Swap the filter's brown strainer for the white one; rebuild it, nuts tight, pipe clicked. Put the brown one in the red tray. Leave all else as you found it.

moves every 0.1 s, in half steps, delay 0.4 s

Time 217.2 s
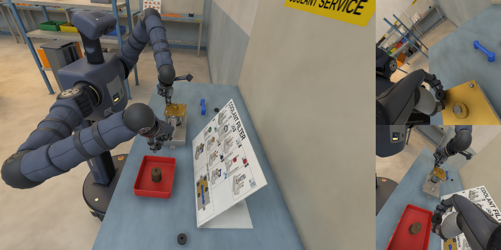C538 R480613363500600500532500595022t515529624i523566625m507566625r490543556l478542551e406597322 L482624457500600500511500401026t515475624i524435626m507434625r490459566l478461560e460537494

L499498499499612499500i499507498m500508497r500500497l501499497
L500500500499610499500i499508498r500500497
L500498500500610500500t500484496m500509497r500500497l500500498e511512596
L500498500500610500500r500500497l500500498
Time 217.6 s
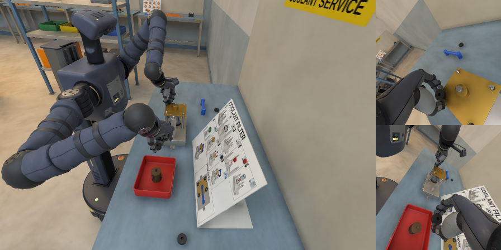C538 R480613363500600501532500595022t515529624i523566625m507566625r490543556l478542551e406597322 L482624457499600500446500416023t516474624i524436625m506436625r490459564l479461558e465539504

L500500500500610500500e513542620
L500498500499588499500r500499497l500499498
L499498501499544499500
L500498500500512500500r500499497l500499498
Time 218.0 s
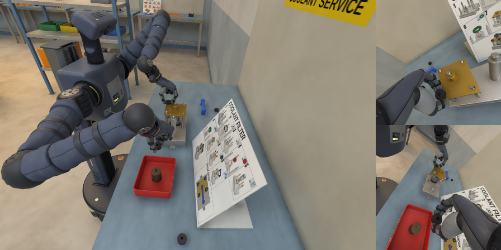C538 R480613363500600501532499595022t515529624i523566625m507566625r490543556l478542551e406597322 L482624457500600501401500483022t516473624i524436625m506436625r490459561l479460555e468541522

hold
hold
L499500501499540501500t499483495r500499499l500499499
Rt503517495 L499500501501584501500e503556582
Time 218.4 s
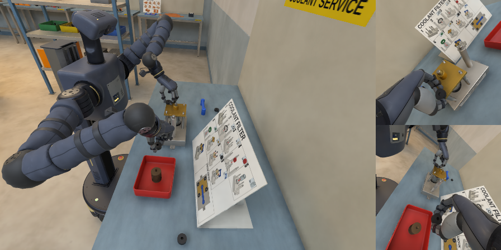C538 R480613363500600500532500595022t515529624i523566625m507566625r490543556l478542551e406597322 L482624457501600500406501534022t516473624i524436625m506436625r490458558l478459553e470548541

L500500503500592500500
L499500501500584500500
L499500501500580500500
L500500500499582501500e524582533
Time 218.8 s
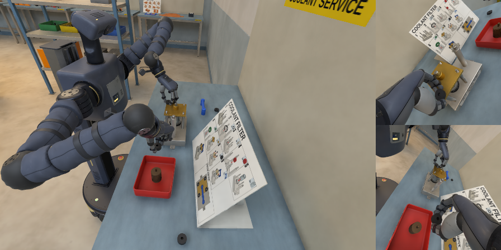C538 R480613363500600501532499595022t515529624i523566625m507566625r490543556l478542551e407597322 L482624457500600500415500553022t515473624i524436625m506436626r490458556l478458551e471551545

L500500503499582501500e538604516
L500500503499570501500e537594500
L499500501500538500500
L499498501
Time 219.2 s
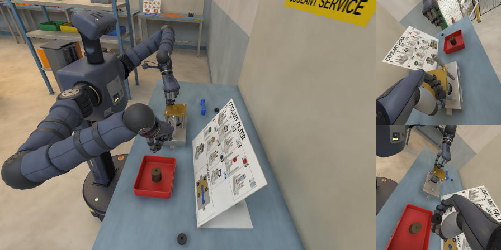C538 R480613363500600501532499595022t516529624i523566626m507566625r490543556l478542551e406597322 L482624457501600501463499593022t515473624i524436625m506436626r490457556l478458551e472564558

L499498501500502500500
Lt497485496m500509496
hold
L499500501501518499500e511522492
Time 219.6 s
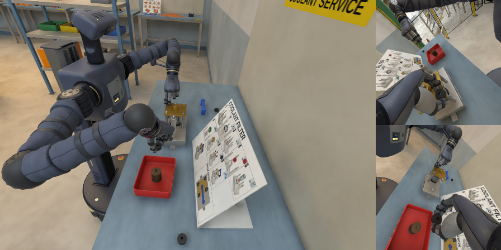C538 R480613363500600501532500595022t516529624i523566626m507566625r490543556l478542551e406597322 L482624457500600500502500600022t517472624i524435626m506436626r490457556l478458551e479581560

L499500501501558499500e530554473
Rt501516495i499489497 L500500503501592501500
L500500503501608501500
L499500501500598500500t495485495m500510496e537524429
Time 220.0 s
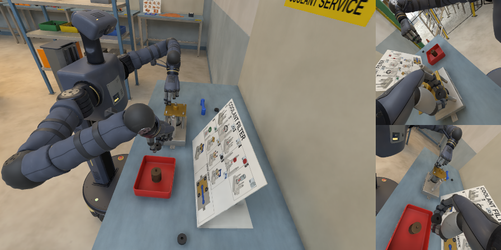C538 R480613363500600501532500595022t516529624i523566626m507566625r490543556l478542551e406597322 L482624457500600500504500600022t517473624i524435626m506436625r490457556l478458551e479581560

L497500503500558500500
L496500504500522500500
Lt494485495m500507497
hold
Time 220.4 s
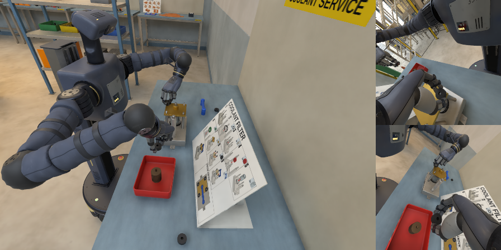C538 R480613363500600501532500595022t515529624i524565625m507566625r490543556l478542551e406597322 L483624456500600500564500577022t519472624i524434626m506437625r490457556l478458551e486592551

hold
Lt496490497i499506498m501505498
L499498504501492499500t499498500i500501500m500501500
L499500504501454499500t500501500i500499500m500499500
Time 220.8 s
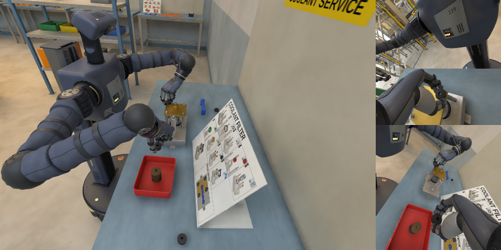C538 R480613363500600501532500595022t515529624i524565625m507566625r490543556l478542551e406597322 L483624456500600499576501565021t517472624i524435626m505438625r490457556l478458551e489594545

L499500504501414499500t500502500i500498500m500498500e466472565
L499500504501398499500t501503500i500496500m500497500
L500498503500398500500t501505500i500494500m500494500r500500501l500500501e458446557
L500498500499404499500t499504500i500494500m500493499r500500503l500502503
L499498499499410499500m501493499r500501503l501503505
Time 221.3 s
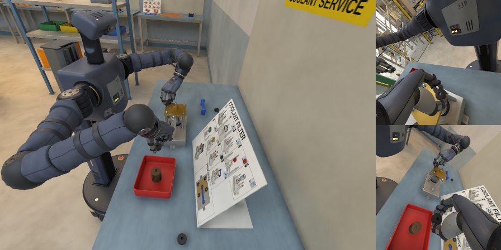C538 R480613363500600501532499595022t515529624i524565625m507566625r490543556l478542551e406597322 L483624456500600500559500580025t516474624i524433626m505435625r490457556l478458551e487593548

L499500499499414499500t498501500i500499500m501497500r500502506l501501503e480444503
Rm499492497 L500500500499414499500r500502505l500500502
L500498500499414499500r500500504l500500502
L501500499500408500500m499499501r500500502
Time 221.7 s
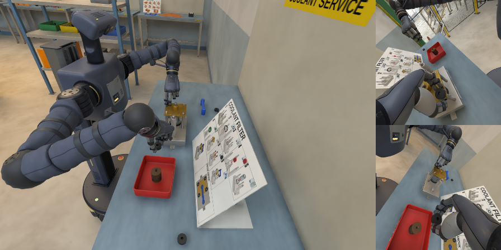C538 R480613363500600501532500595022t515529624i524565625m507566625r490543556l478542551e406597322 L482624457500600501482499598038t516479624i524426626m506427625r490458559l478460554e478580560

L501500499500400500500r500500502l500500502
L500500497500396500500t500495500i499506500m500505500r500501502l501501503
L499500499500392500500m500506500l501501502
L499500499501410499500i500507500m500506500
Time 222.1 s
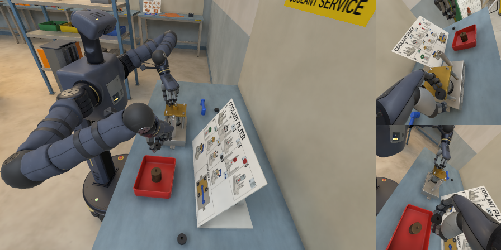C538 R480613363500600500532500595022t515528624i524565625m506566625r490543556l478542551e406597322 L482624457500600500432500574038t515479624i524426626m506427625r490459564l478460557e477571557

L500500500503452500500t500496500i500506500m500505500
Lt500501500i500506500m500506500
Li500507500m500506500
L497500503500522500500t500494499i500503499m500502499
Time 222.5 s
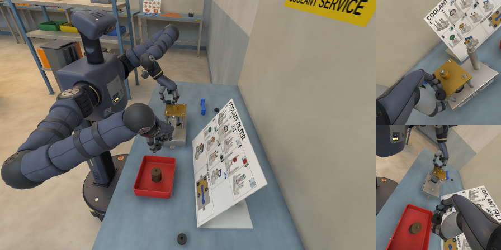C538 R480613363500600500532500595022t515528624i524565625m506566625r490543556l478542551e406597322 L482624457500600499400500506029t515476624i523432626m506431626r490460566l479461560e480559537

L497500500501564501500t500486497i499505498m500503498r500500498l500500498e497526568
L496502501501596501500t501480495i498508497m500506497r500500497
L499500504500606500500i498509497m500507497l501500497
L500500503497604500500t497483496i498511497m500508497r500500497e484566598
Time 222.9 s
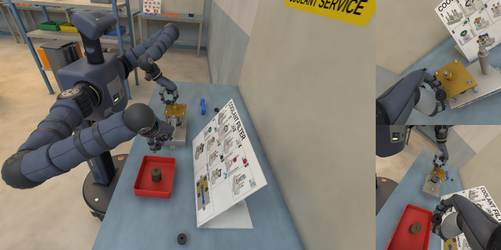C538 R480613363500600500532500595022t515528624i524565625m506566625r490543556l478542551e406597322 L483624457500600500400500495025t515477624i524437627m506436626r490460566l479461560e480556530

L499500499497598500500t493485496i499513496r500500497l501499497
L496500499499592501500t489485496r500500497
L497500500500564500500t487485496r500500497l500500498
L500500503497528500500t486486495r500500497l500500498
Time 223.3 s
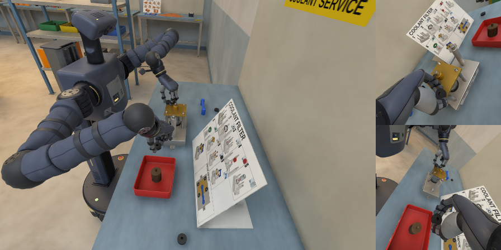C538 R480613363500600500532500595022t515528624i524565625m506566625r490543556l478542551e406597322 L483624457500600501419499558021t522472624i523435626m506437625r490460563l479461557e479566548

hold
hold
R507498524499492499500 Lt493486496i498511497m501505498l500499499
R516496552499486499500 Lt496493498i499505499m500502499
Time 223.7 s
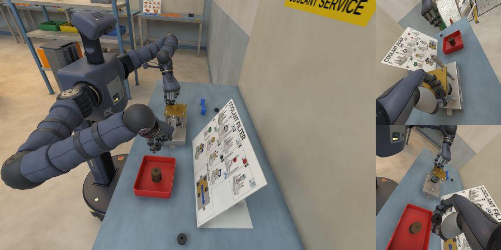C538 R480613363500600501532500595022t515528624i524565625m506566625r490543556l478542551e406597322 L483624457500600501460499592021t521472625i524436626m505437625r491460560l479460554e477576559

R524494578499480501500 Lt501500500i500499500m500499500l500500501
R528492593500476500500 L499496501t500502500i500498500m500498500l500501501
R530490600500474500500 L497476500t500503500i500497500m500497500
R531490602500474500500 L499454501500502500500t499504500i500497500m500496500
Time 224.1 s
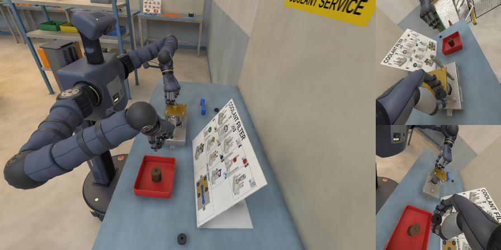C538 R481613367500600500528500596022t515528624i524565625m506566625r490543556l478542551e408597322 L483624457500600500461500592022t519473624i524436626m505437625r491460558l479460552e477577560

R531492602501472499500e588484542 L507448504500500500500t498506500i500493499m500492500r500500502l500500502e490478501
R531494602501472499500 L520458511500496500500t497504500m501493500r499499505l500500503e489484506
R531492602500474500500 L541478521500494500500t496502500i499497499e489500514
R533494603500474500500 L564496533500494500500r500500503
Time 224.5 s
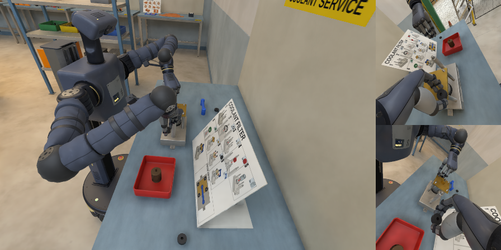C538 R488611387500600499511501599022t515528624i524565625m506566625r490543556l478542551e424595326 L482621457500600500462500592027t520475624i525432626m505434625r491460558l479460553e477577560

R533500603500474500500 L581510541500492500500r500500502l500500502
R533508600500474500500 L588518545500490500500t499500500r500500502
R527518589501476499500e559498568 L588528545500490500500r500500502
R523524574501478499500e547500558 L585538545500490500500r500500502l501500502e494526517
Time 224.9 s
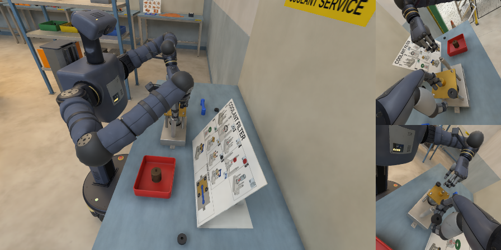C538 R495609409500600499490501599022t515528624i524565625m506565625r490543556l478542551e444592337 L489614460500600500459500591038t517480624i524426625m506427625r490460562l478460556e475574562

R513530547501484499500 L583546544501490499500
R507534524501488499500 L582550542501490499500
R503530506 L581552541500490500500
R500522500 L582550540499490499500
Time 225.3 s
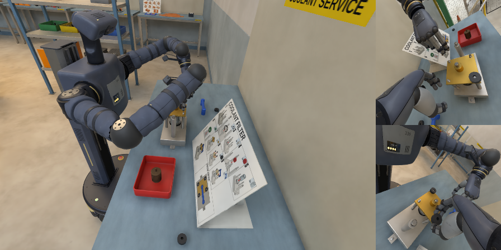C538 R501612430500600499471501596022t515528624i524565625m506565625r490543556l478542551e460591353 L508619470499600500453500588039t515480624i524427625m506427625r490460565l478460558e473581567

R499512499 L581550541501490499500
R500504500 L581550541501490499500e510520493
R500500500 L581552541500490497500e513516487
L579554540500490497500
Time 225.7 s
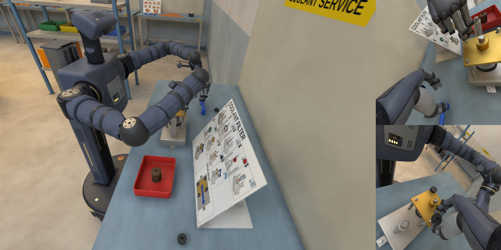C538 R503619435500600500464500593022t515528624i524565625m506565625r490543556l478542551e465594359 L526630479499600500446500584039t515480624i524427625m506427625r490460566l479460559e474587568

L571552537500490500500
L561546533500492500500
L544536521500494497500
L527522513500496497500
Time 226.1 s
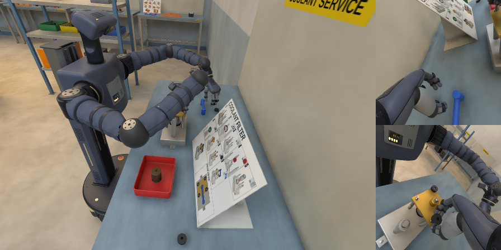C538 R503620435500600500464500593022t515528624i524565625m506565625r490543556l478542551e464595358 L544641488500600500440500580039t515480624i524427625m506427625r490460566l479460559e476592567

L513510507
L504502501500498500500
hold
hold
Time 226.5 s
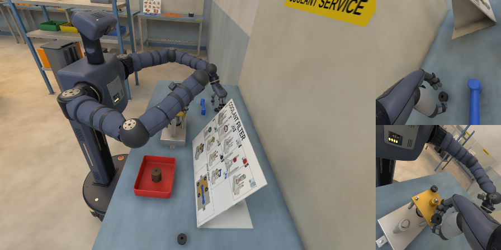C538 R503620435500600500464500593022t515528624i524565625m506565625r490543556l478542551e464595358 L556650494500600500436500577039t515480624i524427625m506427625r490460566l479460559e479598563

hold
hold
hold
hold
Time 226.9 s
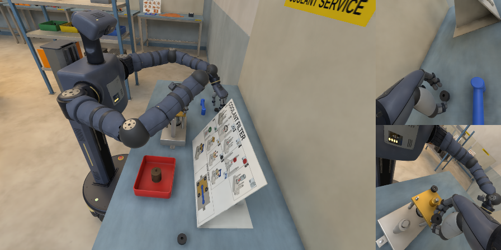C538 R503620435500600500464500593022t515528624i524565625m506565625r490543556l478542551e464595358 L557651495500600500435500576039t515480624i524427625m506427625r490460566l479460559e480598562

hold
R499506501t503517496 L500514500
R497512503 L500528500
R499516501 L500528500
R499514499499508501500 L500522500t500496500i500503500m500504500
R499508499499546501500e476490467 Lt500495500i500504500m500505500
R499502499500586500500 Lt500495500m500505500
R497500497501602499500 L499498499t500496500i500504500m500505500
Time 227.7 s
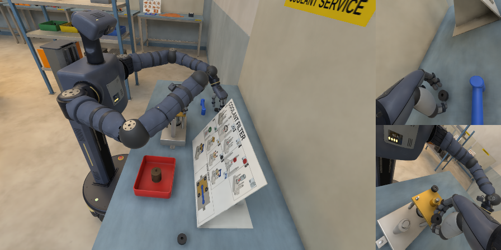C538 R503621435500600500464500593022t516528625i524565625m506565625r490543556l478542551e464596358 L557654495500600500435500576039t515480624i524427625m506427625r490460566l479460559e480600562

R499500499501600499500e452458452 Lt500496500i500504500m500505500
R500500500501596499500 Lt500496500i500504500m500505500
R499500499500594500500e475444489 Lt499500500i500504500m500499500
R499498499501578499500 Lt500495499i500501500m500502499
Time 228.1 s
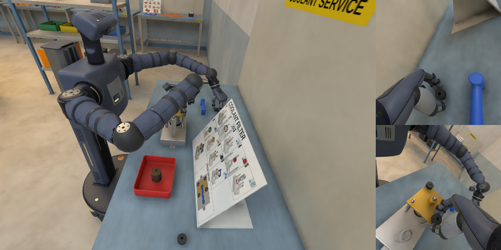C538 R503623435500600499497501600022t516528625i524565625m506565625r490543556l478542551e459595352 L557657495500600500435500576030t515475624i524430625m506431625r490460566l479460559e480601562

R500498500500542497500 Lt501488497i499503499m500505498r500500498l500500498
Lt501486496i499504498m500507497r500500497
R501500499500502500500 Lt501488497m500506498r500500497l501500497
Li499506499m500507498r500500497
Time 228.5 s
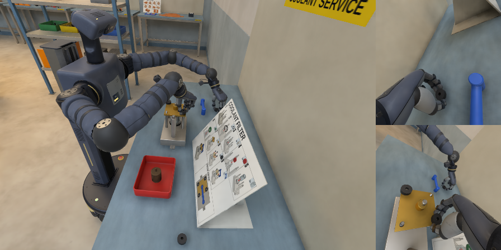C538 R502623435499600500564501577022t515529625i524565626m506566625r490543556l478542551e452585345 L557657495500600500435500576025t515474625i524434625m506435626r490460566l479460559e480601562

R500500500500486500500t501510497i499493498m500496498 L499492501t500488497r500500497l501499498
R499500499499450501500t500502500i500499500m500499500 L496476501r500500497l500500498
R499500499499420501500t499499500i500501500m500502500 L494460503
R500500500500404500500t499498500i500502500m500503500e531578514 L477450514500502500500r500500497l500500498
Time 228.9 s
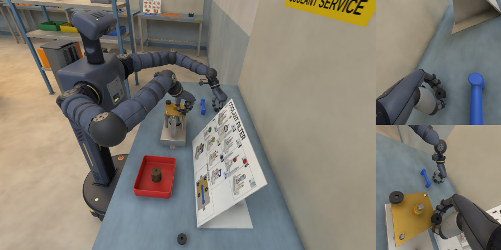C538 R502623435500600500577500563022t516529625i524565626m506565625r490543556l478542551e451582346 L557657495500600500435500576023t516472624i524433625m506435625r490460563l479460557e480601562

R501500499500398500500t499497500i500503500m500503500 L458446528
R517500494500418500500t500493500i500505500m500506500r500499501l500499501 L439444541500502500500r500499498l500499498e451472555
R537496489500444500500t500493499i500506499m500506500r500500503 L425442550500504500500t501486496i499507498m500508497
R541498476500458500500t500496499i499505499m500503500r500499504l501498505 L419442552t501484496i499508498m500509497r500499499l500499499
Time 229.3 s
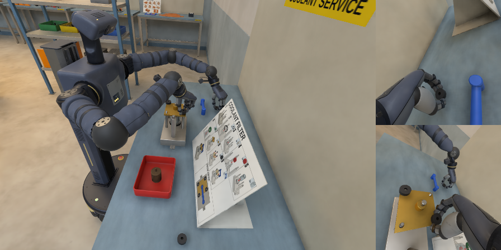C538 R502623435500600499553501585025t516527625i524567626m506567625r490543556l478542551e452586345 L556652495500600500435500576023t515472624i523433625m506435625r490460560l479460554e479599563

R535500467500464500500r500497504l501499504 L418440551500504503500t501483495r499499499l500499499
R517502460500470500500i499499499r500498505l501498504 L418442551500504503500
R493500459500478500500i500497499r500499505l500499504 L418442551r500499499
R466500463499488499500i501495500l500500504 L417442552501504501500
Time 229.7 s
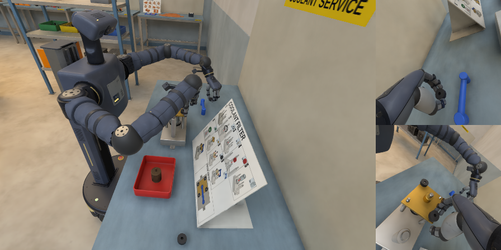C538 R506623434500600500495500600038t516521625i524574626m506573625r490542557l478541551e461597353 L544640503501600500437500577023t516472624i523433625m506435625r490459558l479459552e469594574

R443500475499494499500i502496500r500500502l500500502 L415440551
R439500496i502501501r500500501 L418444548499504501500m499509496r499499499
R445506518r500500501 L428450547
R467506538m502507502 L448462538500502503500
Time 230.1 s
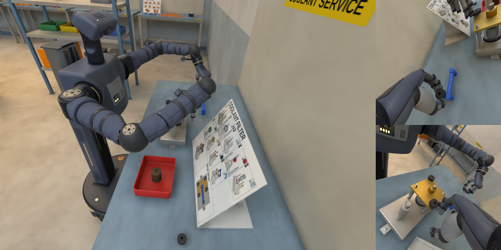C538 R510623425500600500472500596039t516520624i521574624m506574625r490540564l479539558e462599354 L525626516500600500438500579022t516472624i524434625m507435626r490458556l478458551e450594588

R492506551m501509503l500500501e516494518 L465476527
R517506551m500511503e527490533 L483488514e484492504
R535504544m500510503e530492538 Le496502501
R548506525m499504501e527498538
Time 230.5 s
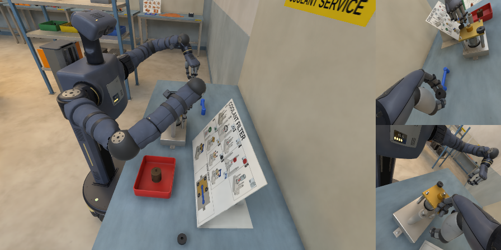C538 R499622425501600500471500596035t516520624i523573625m506566623r490540566l478539559e458600350 L508615526501600500440501580022t516472624i524434625m506435625r490458556l478458551e437596594

R549500504m499498499e520494531 Le503502500
R542498483m499496499
R531498466m500496499
R513502456i500497500
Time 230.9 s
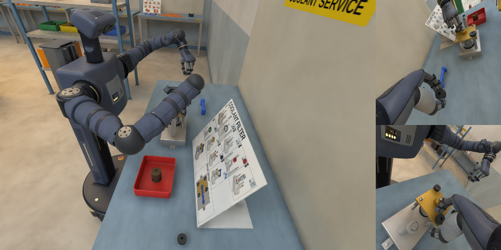C538 R501623433500600500470500596040t516520624i524573625m507577626r490540566l478539560e463599356 L504613529500600500440500580022t516472624i523434625m506436625r489457556l478458551e435596594

R493502451i500494500
R466502458
R441500472i502497500
R439500496e473502465
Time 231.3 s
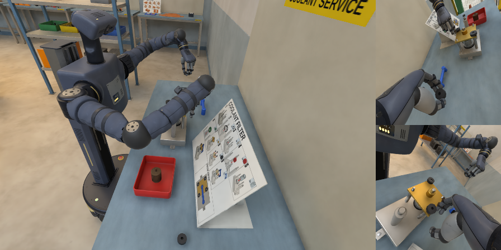C538 R511623431500600500471500596041t516520624i524578626m506575625r490540566l478539560e466598360 L504613529500600500440500580022t516472624i523434625m506436625r489457556l478458551e435596594

R445504518i500501500m501503501e484500482
R466506540i500502500m501507502e503500503
R490506552m501509503e518498521 Le499500499
R516506552m500511503
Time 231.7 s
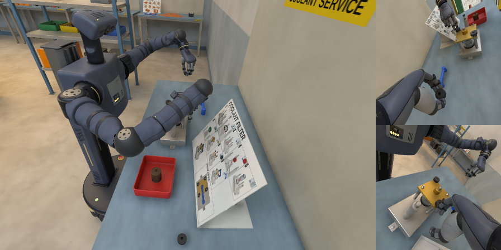C538 R506622423501600501472500596036t516520624i523571625m505571624r490540566l478539560e460600352 L505613529499600500440500580022t516472624i523434625m506436625r489457556l478458551e435596594

R537504545m499511503
R548502525
R548500503m499498500
R541500482m500496499
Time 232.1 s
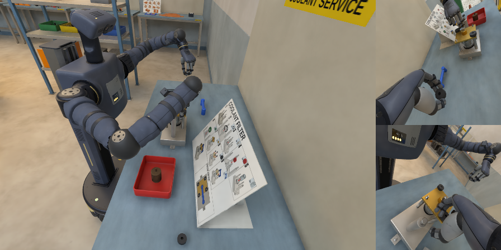C538 R498623428500600500471500596035t516520624i524573625m508568624r490540566l478539560e459599351 L504612528500600500441500580022t516472624i523434625m506436625r489457556l478458551e435595594

R533500465m500496499
R514500458
R492500452i500493499
R463500458i500493499m500499500e472502458
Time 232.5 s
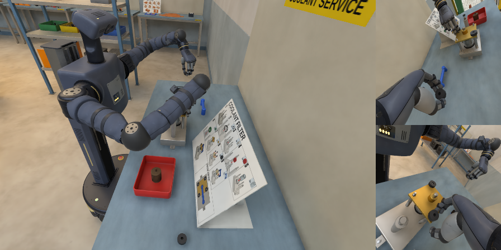C538 R507623434500600500471500596041t516520624i524574626m506578626r490540566l478539560e465599359 L505613529500600500440500580022t516472624i523434625m506436625r489457556l478458551e435595594

R442500470e466500455 Le501502499
R439500496i501501500
R448506518i501502500
R467506538m501507502 Lt500484495i499509497m500508497r500499500
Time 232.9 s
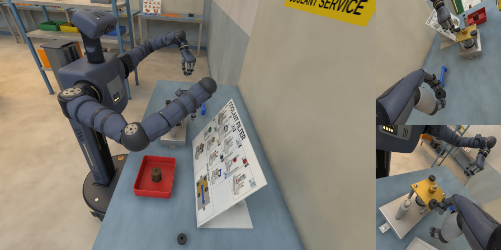C538 R511623427500600500472500596039t516520624i522574625m506574626r490540566l478539560e464599357 L505613529499600500440500580022t516472624i523434625m506436625r489457556l478458551e435595594

R489506551m501510502
R514506554i500501500m500513503
R535504547m499513503 Lt500485496i499507498m500507497
R550504527 L504502504t500489497i499505499m500505498
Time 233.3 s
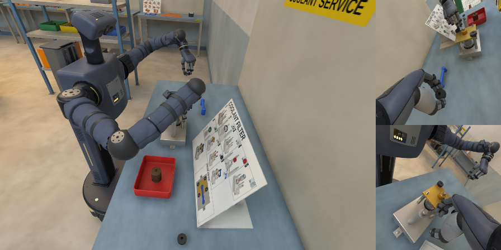C538 R500622424501600500471500596034t516520624i524571625m506566623r490540566l478539560e458600349 L504612528500600500441500580022t516472624i523434625m506436625r489457556l478458551e435595594

R551502503i500500501m500498500e520492528 L501500499
R542498480m500495499e510490516 Lm500506498e500500500
R531498466i499499500m500495499
R513500456
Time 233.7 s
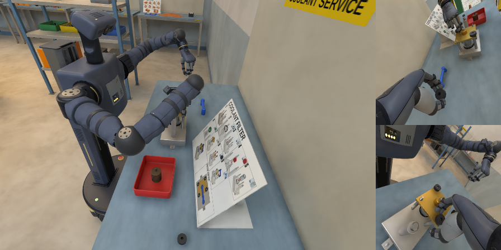C538 R501623433500600500471500596040t516520624i524573625m507577626r490540566l478539560e463600356 L504613529500600500440500580022t515472624i524435625m506436625r490457556l478458551e435595594

R493500451i500493499
R465502456i501493499
R442500470
R439500496
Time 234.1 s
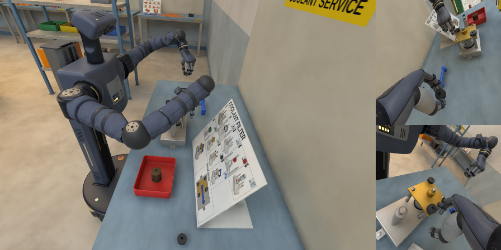C538 R511623431500600500471500596042t516520624i524579626m506574625r490540566l478539560e466599360 L504613529500600500440500580023t515472624i524434625m506435625r490457556l478458551e435596594

R446504520i500502500e484502482
R467506538m501507502e503498503
R492506551m501510503e518496521
R514506554m500512503e528494537 Le501504501
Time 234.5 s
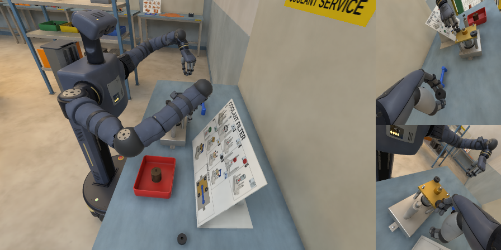C538 R506623423501600500472500596036t516520624i524571625m505571625r490540566l478539560e460600352 L505613528500600500441500580023t515472624i524434625m506435625r490457556l478458551e435595594

R534506551m499511503
R531506534m499505501 L504504504
Ri500501501m499498500 L503498500
R497498497m500496499
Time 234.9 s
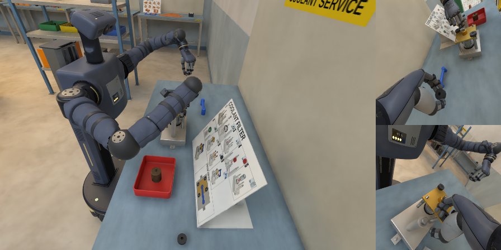C538 R498623428500600500471500596035t516520624i524572625m507567624r490540566l478539560e459600351 L504612528500600500441500580023t515472624i524434625m506435625r490457556l478458551e435595594

R496498496m500495499
Rt499502500i500497499m500496499
R501502501500494500500t499504501i500493500m500494500
R500500500500486500500t500504500i500495500m500495500 Lt501489497
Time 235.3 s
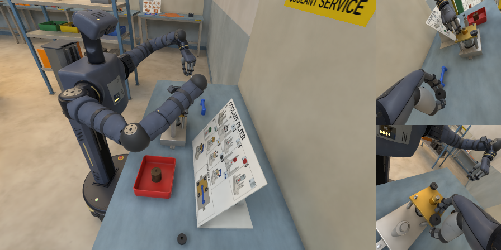C538 R503624436500600500471500596041t516520624i524573625m506578626r490540566l478539560e464599357 L505613529499600500440500580023t515472624i524434625m506435625r490457556l478458551e435596594

R499498499500488500500t500504500i500495500m500495500
Rt500505500i500494500m500495500
Rm500495500
R500500500500502500500t500499500i500500499m500498500
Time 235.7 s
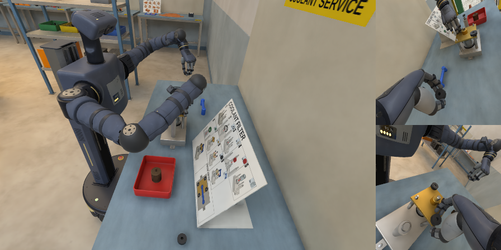C538 R503624435500600500468500595032t515522625i524569626m506570625r490540566l478539560e464599358 L505613529500600500440500580023t515472624i524434625m506435625r490457556l478458551e435596594

R500500500500538500500t500506499i499496499m500498499r500500499l501500499
R501502499500582500500t501514496i499494498m500495497r500500497l501500497e460486446
R499500499500602500500t502519495i499491498m500493497
R499500499501602499500r500500497l501500497
